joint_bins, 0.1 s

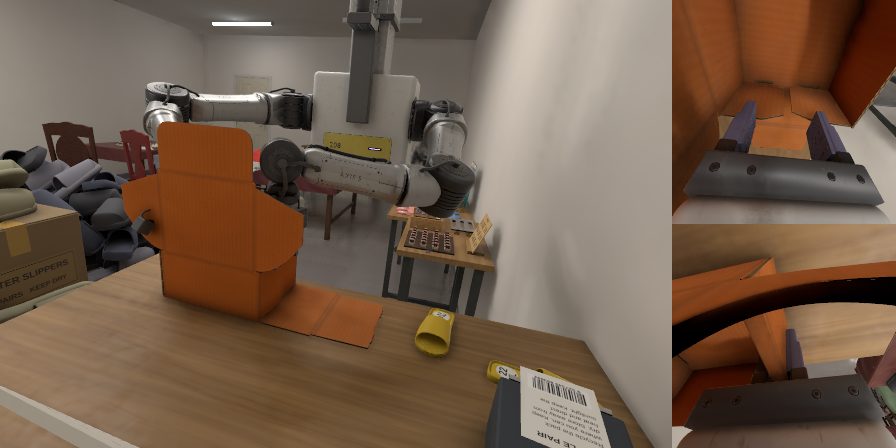R joints 89 37 -110 90 -91 69 -126, 564 -213 51, 0 0 -100, -2 -100 0, 9. L joints 69 8 -71 75 65 -99 -33, 575 -13 102, 0 1 -100, -100 8 0, 64. Torso joints 482. Base. Camera 1108 239 351, -92 -25 -30, -29 95 8

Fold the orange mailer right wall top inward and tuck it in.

127 128 128 127 127 127 128 23 128 128 128 128 128 128 128 174 128 128 128 128
